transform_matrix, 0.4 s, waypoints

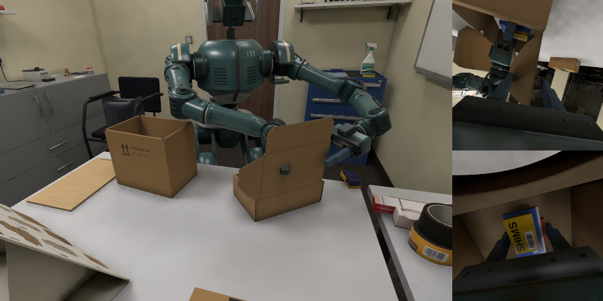R 537 26 19, 6 1 -100, 21 -98 0, 69. L 578 139 162, 20 -92 -35, 97 22 -3, 57. Base. Camera 1132 -217 478, -89 15 -43, 18 98 -2
right matrix: 0.976 0.210 0.062 0.537 0.210 -0.978 0.013 0.026 0.064 0.000 -0.998 0.019; gripper: 0.069
left matrix: -0.106 0.975 0.197 0.578 0.336 0.221 -0.915 0.139 -0.936 -0.031 -0.351 0.162; gripper: 0.057
base: 0.000 0.000 0.000

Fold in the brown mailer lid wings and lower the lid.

right matrix: 0.976 0.210 0.059 0.536 0.210 -0.978 0.015 0.025 0.060 -0.002 -0.998 0.014; gripper: 0.064
left matrix: -0.107 0.974 0.198 0.582 0.337 0.223 -0.915 0.122 -0.936 -0.031 -0.352 0.162; gripper: 0.020
